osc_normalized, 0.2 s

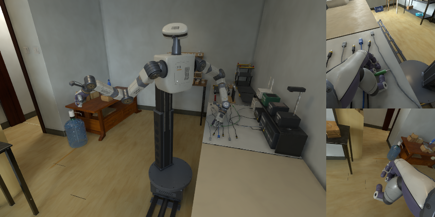R -191 -692 288, 4 -33 -94, -99 -13 0, 11, tips 17 28 106, 17 66 108, 7 43 74, -10 40 66, -21 39 59. L 232 288 3, -36 -31 -88, -65 76 0, 9, tips 18 -30 106, 18 -64 108, 6 -44 75, -10 -40 67, -22 -39 60. Base. Camera 1029 -828 719, -75 54 -39, 59 81 -1

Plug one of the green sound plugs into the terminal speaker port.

[0.000, 0.000, 0.000, 0.000, 0.000, 0.000, 0.76, 0.000, 0.000, 0.000, 0.000, 0.000, 0.000, 0.000, 0.000, 0.000, 0.000, 0.000, 0.000, 0.000, 0.000, 0.000, 0.002, 0.001, -0.026, 0.000, 0.000, 0.000, 0.81, 0.000, 0.000, 0.000, 0.000, 0.000, 0.000, 0.000, 0.000, 0.000, 0.000, 0.000, 0.000, 0.000, 0.000, 0.000, 0.000, 0.000, 0.000]
